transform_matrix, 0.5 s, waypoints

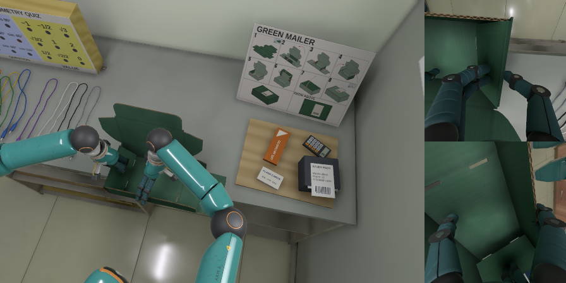R 469 1 881, -29 11 -95, -89 32 31, 126, tips 0 -76 145, 12 74 147, -12 73 147. L 492 142 910, 5 -6 -100, -3 100 -7, 21, tips 0 22 145, 12 -16 144, -12 -16 145. Base. Camera 229 -231 1855, 41 7 -91, 23 -97 3
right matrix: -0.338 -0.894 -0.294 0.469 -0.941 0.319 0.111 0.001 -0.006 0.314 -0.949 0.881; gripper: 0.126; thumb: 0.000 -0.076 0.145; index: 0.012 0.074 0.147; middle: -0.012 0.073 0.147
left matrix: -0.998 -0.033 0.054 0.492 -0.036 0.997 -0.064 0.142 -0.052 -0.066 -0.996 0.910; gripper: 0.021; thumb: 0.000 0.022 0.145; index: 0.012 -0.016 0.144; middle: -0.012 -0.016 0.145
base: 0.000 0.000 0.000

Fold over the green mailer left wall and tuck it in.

right matrix: -0.351 -0.879 -0.321 0.470 -0.936 0.332 0.117 -0.002 0.004 0.342 -0.940 0.872; gripper: 0.117; thumb: 0.000 -0.070 0.148; index: 0.012 0.073 0.147; middle: -0.012 0.060 0.151
left matrix: -0.999 -0.019 0.026 0.491 -0.017 0.996 0.091 0.141 -0.028 0.091 -0.995 0.872; gripper: 0.023; thumb: 0.000 0.021 0.145; index: 0.012 -0.020 0.146; middle: -0.012 -0.019 0.146
